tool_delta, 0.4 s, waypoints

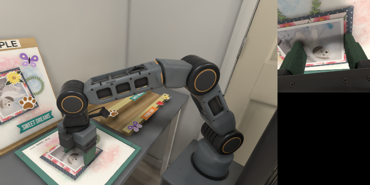R -148 391 348, -1 100 0, 89 1 -46, 69. Base. Camera 416, 4 45 89, 100 -8 0

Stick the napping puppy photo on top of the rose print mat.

R500500502500500500500
